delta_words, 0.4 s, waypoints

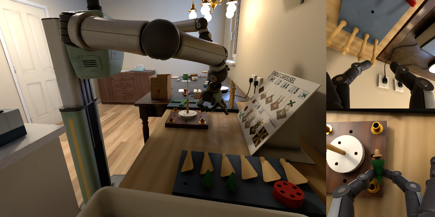R 216 284 801, 0 84 54, 99 6 -9, 13, tips 0 -19 145, 23 92 138, 0 11 147, -23 92 137. L 358 129 1132, 39 92 9, -23 0 97, 34, tips 0 27 145, 23 -103 129, 0 -25 147, -23 -103 129. Base. Camera 371, -2 32 95, 100 5 0

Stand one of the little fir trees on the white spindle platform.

R left 7 up 11 near 18 tipnear 13 ccw 33 tipright 3 close 13t500505499i500500499m500493497r500496503 L right 1 down 1 away 1 tipaway 0 open 1t500501500i500500500m500500500r500500500 B500500500
